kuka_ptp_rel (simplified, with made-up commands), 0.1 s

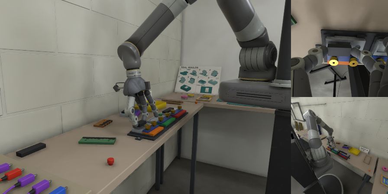R joints -78 44 -40 104 21 64 77, 392 383 859, -14 -4 -99, 23 -97 1, 50, tips 0 -38 176, 30 100 173, 0 35 178, -30 100 174. Torso joints 737. Base. Camera -129 963 1085, 64 -75 -17, -76 -65 1

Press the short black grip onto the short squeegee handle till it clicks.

GRIP(35.2)
